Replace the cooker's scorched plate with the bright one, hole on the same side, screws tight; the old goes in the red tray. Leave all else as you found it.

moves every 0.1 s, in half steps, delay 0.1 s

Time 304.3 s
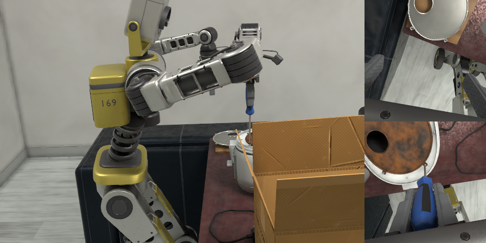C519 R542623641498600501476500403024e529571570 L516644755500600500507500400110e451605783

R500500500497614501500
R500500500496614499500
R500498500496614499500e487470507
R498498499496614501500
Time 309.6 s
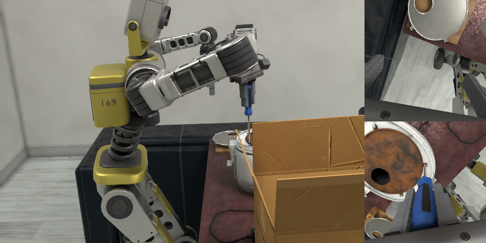C519 R541624640502600501439502421024e528569569 L515644755500600500507500400110e451605783

R506510500500388500500e511528497
R506510502502388501500e511528499
R504510501502388501500e510526501
R503510503500390500500
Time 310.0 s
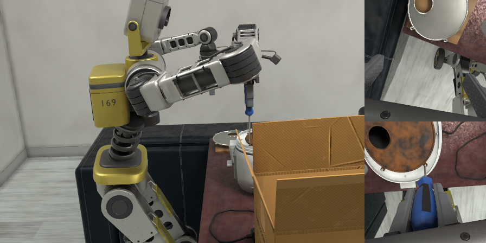C519 R541624640500600502516502401024e530574568 L516644755500600500507500400110e451605783

R503510503500402500500
R501510503502420501500
R502510501502450501500
hold
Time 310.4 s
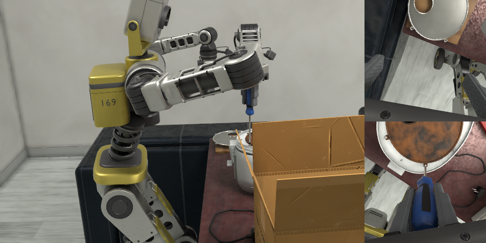C519 R542624641498600501575502434024e532578570 L516644755500600500507500400110e451605783

hold
hold
R500502500500508500500
R500496500500524500500
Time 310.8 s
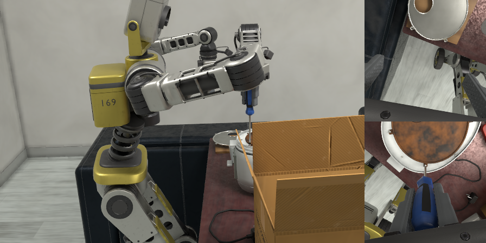C519 R542624641498600501580502440024e532578570 L515644755500600500507500400110e451605783

R500494500500550500500e494484498
R502496501499576502500
R502500501497596501500
R502500501497608501500e491478501
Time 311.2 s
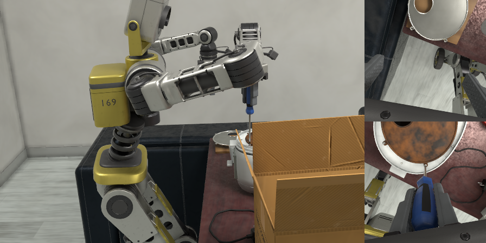C519 R542623641498600501554502416024e531576569 L516644755500600500507500400110e451605783

R500500500497612501500
R501498498497614501500
R501500498497614501500e489474501
R500500500497614501500
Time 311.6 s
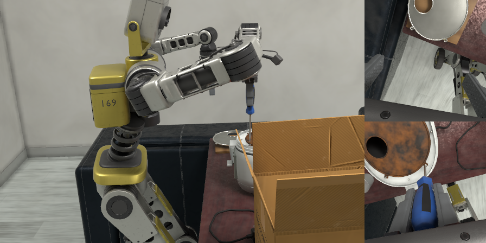C519 R542623641498600501465500406024e529570570 L516644755500600500507500400110e451605783

R498500499496614501500
R500500500496612501500e489472507
R500500500496612499500
R497498501496614499500
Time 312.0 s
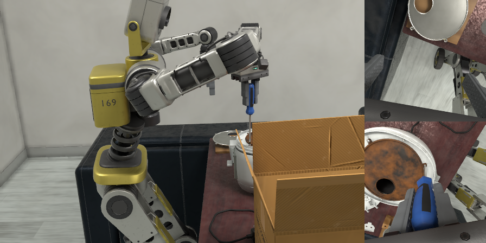C519 R542623641497600500411498454024e527566571 L516644755500600500507500400110e451605783

R497500501496614499500e487472508
R499500502498614499500
R499500502498614499500e484468512
R499500502496612499500
